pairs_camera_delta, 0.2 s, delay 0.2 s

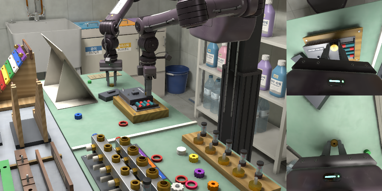R -161 -61 1788, 0 93 36, -100 1 -2, 23. L 21 -18 1494, 0 93 37, 18 36 -92, 29. Base. Camera 613, 0 -93 -37

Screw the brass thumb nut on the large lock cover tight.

R: position x=+0 y=+0 z=+0 grip=-6 | L: position x=-19 y=-2 z=+8 rotation rx=+0.0 ry=+0.1 rz=+0.0
